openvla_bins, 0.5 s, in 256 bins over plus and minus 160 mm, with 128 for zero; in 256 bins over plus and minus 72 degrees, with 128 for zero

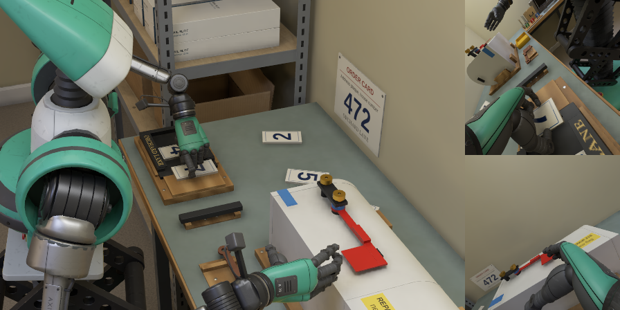R 125 172 1388, 20 -28 94, 98 1 -20, 96, tips 15 -12 123, 21 106 124, 4 106 125, -13 107 122, -28 104 102. L -116 41 1987, 2 83 56, -33 -52 79, 32, tips 16 -15 111, 16 -79 112, 6 -45 63, -10 -43 56, -22 -41 51. Base. Camera 1157, -1 -84 -55

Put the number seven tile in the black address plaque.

128 128 128 128 128 128 255 128 128 128 128 128 128 128 128 128 128 128 128 128 128 128 120 132 122 128 127 128 45 128 128 128 128 128 128 128 128 128 128 128 128 128 128 128 128 128 128
